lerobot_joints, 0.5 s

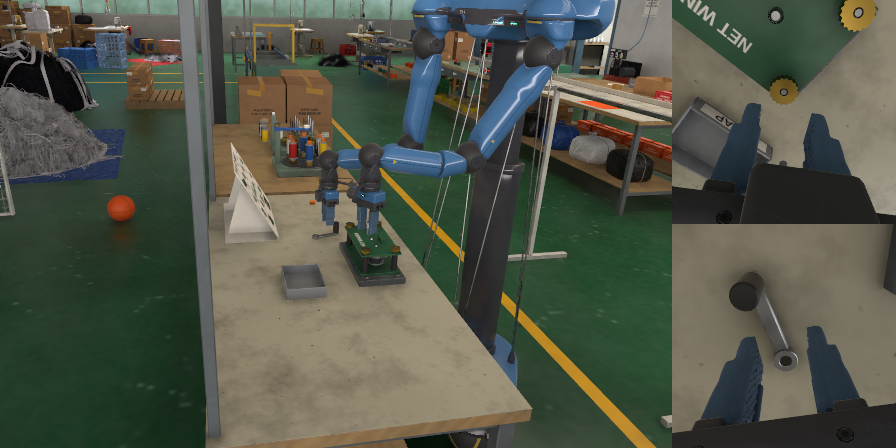R joints 21 0 91 0 -91 2, 413 -345 872, 0 0 -100, 39 92 0, 36. L joints -27 28 72 0 -100 -154, 546 -18 980, 0 -1 -100, 1 100 -1, 36. Torso joints 824. Base. Camera 1689 1078 1621, -63 -68 -37, -74 67 3
{"right_j1.pos": 21.3, "right_j2.pos": 0.5, "right_j3.pos": 90.7, "right_j4.pos": 0.0, "right_j5.pos": -91.3, "right_j6.pos": 1.8, "right_grip.pos": 38, "left_j1.pos": -26.5, "left_j2.pos": 27.6, "left_j3.pos": 72.5, "left_j4.pos": 0.2, "left_j5.pos": -99.8, "left_j6.pos": -154.1, "left_grip.pos": 38, "t1.pos": 824.5, "forward.pos": 0.0, "left.pos": 0.0, "turn_left.pos": 0.0}

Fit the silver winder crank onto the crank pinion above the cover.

{"right_j1.pos": 23.0, "right_j2.pos": 2.3, "right_j3.pos": 85.2, "right_j4.pos": -0.2, "right_j5.pos": -87.7, "right_j6.pos": -9.3, "right_grip.pos": 38, "left_j1.pos": -26.5, "left_j2.pos": 27.6, "left_j3.pos": 72.5, "left_j4.pos": 0.2, "left_j5.pos": -99.8, "left_j6.pos": -154.1, "left_grip.pos": 38, "t1.pos": 824.5, "forward.pos": 0.0, "left.pos": 0.0, "turn_left.pos": 0.0}
